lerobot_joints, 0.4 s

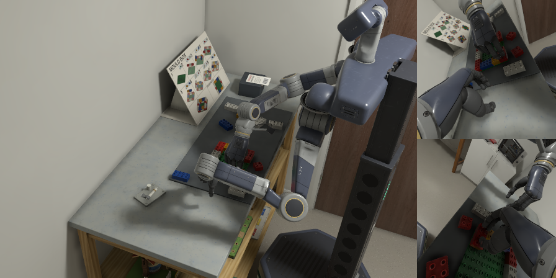R joints -13 59 -76 70 72 -57 -27, 338 235 52, 0 1 -100, -19 98 1, 23, tips 15 29 122, 23 68 124, 6 66 124, -10 40 63, -21 40 56. L joints 96 46 -68 91 81 -98 -73, 352 402 79, 0 0 -100, -50 86 0, 40, tips 15 -20 124, 24 -74 126, 6 -74 125, -10 -41 66, -21 -39 59. Torso joints 602. Base. Camera -300 1441 1269, 43 -66 -62, -83 -56 3
{"right_j1.pos": -12.8, "right_j2.pos": 58.7, "right_j3.pos": -76.2, "right_j4.pos": 70.1, "right_j5.pos": 72.0, "right_j6.pos": -56.6, "right_j7.pos": -26.9, "right_grip.pos": 23, "right_thumb_x.pos": 15.5, "right_thumb_y.pos": 29.5, "right_thumb_z.pos": 122.5, "right_index_x.pos": 23.5, "right_index_y.pos": 67.9, "right_index_z.pos": 124.4, "right_middle_x.pos": 6.4, "right_middle_y.pos": 66.1, "right_middle_z.pos": 123.6, "right_ring_x.pos": -9.9, "right_ring_y.pos": 39.8, "right_ring_z.pos": 62.8, "right_little_x.pos": -20.8, "right_little_y.pos": 39.6, "right_little_z.pos": 56.4, "left_j1.pos": 96.2, "left_j2.pos": 45.7, "left_j3.pos": -67.5, "left_j4.pos": 90.9, "left_j5.pos": 80.6, "left_j6.pos": -98.2, "left_j7.pos": -73.3, "left_grip.pos": 41, "left_thumb_x.pos": 15.3, "left_thumb_y.pos": -19.6, "left_thumb_z.pos": 124.0, "left_index_x.pos": 23.9, "left_index_y.pos": -74.2, "left_index_z.pos": 125.6, "left_middle_x.pos": 6.4, "left_middle_y.pos": -74.0, "left_middle_z.pos": 125.3, "left_ring_x.pos": -10.1, "left_ring_y.pos": -40.7, "left_ring_z.pos": 66.2, "left_little_x.pos": -21.1, "left_little_y.pos": -38.9, "left_little_z.pos": 59.3, "t1.pos": 602.2, "forward.pos": 0.0, "left.pos": 0.0, "turn_left.pos": 0.0}

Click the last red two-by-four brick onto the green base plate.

{"right_j1.pos": -7.0, "right_j2.pos": 59.3, "right_j3.pos": -78.0, "right_j4.pos": 79.0, "right_j5.pos": 66.0, "right_j6.pos": -58.2, "right_j7.pos": -14.6, "right_grip.pos": 38, "right_thumb_x.pos": 14.6, "right_thumb_y.pos": 20.1, "right_thumb_z.pos": 124.1, "right_index_x.pos": 23.4, "right_index_y.pos": 73.9, "right_index_z.pos": 125.4, "right_middle_x.pos": 6.4, "right_middle_y.pos": 73.3, "right_middle_z.pos": 125.5, "right_ring_x.pos": -9.8, "right_ring_y.pos": 40.8, "right_ring_z.pos": 65.7, "right_little_x.pos": -20.9, "right_little_y.pos": 39.6, "right_little_z.pos": 59.5, "left_j1.pos": 96.4, "left_j2.pos": 45.5, "left_j3.pos": -67.6, "left_j4.pos": 91.3, "left_j5.pos": 80.5, "left_j6.pos": -98.2, "left_j7.pos": -73.2, "left_grip.pos": 42, "left_thumb_x.pos": 15.4, "left_thumb_y.pos": -19.0, "left_thumb_z.pos": 124.6, "left_index_x.pos": 23.5, "left_index_y.pos": -73.3, "left_index_z.pos": 125.1, "left_middle_x.pos": 6.4, "left_middle_y.pos": -73.6, "left_middle_z.pos": 124.9, "left_ring_x.pos": -10.3, "left_ring_y.pos": -40.2, "left_ring_z.pos": 65.6, "left_little_x.pos": -21.5, "left_little_y.pos": -38.8, "left_little_z.pos": 59.3, "t1.pos": 603.4, "forward.pos": 0.0, "left.pos": 0.0, "turn_left.pos": 0.0}
